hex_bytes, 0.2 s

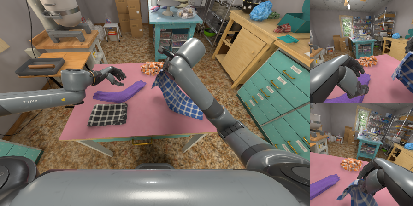R 52 341 460, -38 91 16, 25 -7 97, 0, tips 17 45 120, 25 59 124, 6 59 124, -13 54 121. L -179 390 431, 60 79 15, 5 15 -99, 34, tips 17 -22 123, 26 -72 125, 6 -72 125, -15 -72 121. Base. Head 0 54. Camera 695, 0 81 58, 100 0 0

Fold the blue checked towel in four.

800800800800800800FFF8008008008008008008008008008008008008B982489589B90579AA3F800800800800800800800800800800800800800800800800800
